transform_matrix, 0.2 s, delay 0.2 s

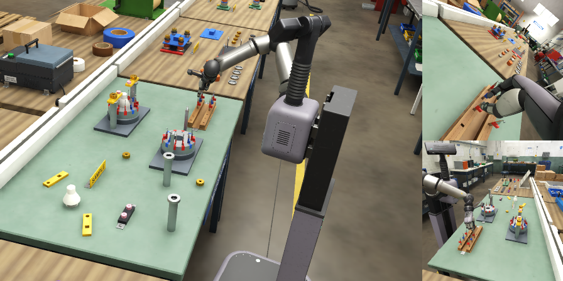R 515 -292 105, 22 6 -97, 25 -97 0, 6, tips 13 26 105, 13 53 106, 6 37 62, -9 34 55. Base. Camera -157 1504 1000, 27 -82 -51, -92 -37 11
matrix: 0.943 0.253 0.218 0.515 0.247 -0.967 0.055 -0.292 0.225 0.002 -0.974 0.105; gripper: 0.006; thumb: 0.013 0.026 0.105; index: 0.013 0.053 0.106; middle: 0.006 0.037 0.062; ring: -0.009 0.034 0.055
base: 0.000 0.000 0.000

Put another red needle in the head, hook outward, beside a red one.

matrix: 0.958 0.178 0.223 0.515 0.174 -0.984 0.041 -0.294 0.227 0.000 -0.974 0.074; thumb: 0.012 0.026 0.105; middle: 0.006 0.037 0.061
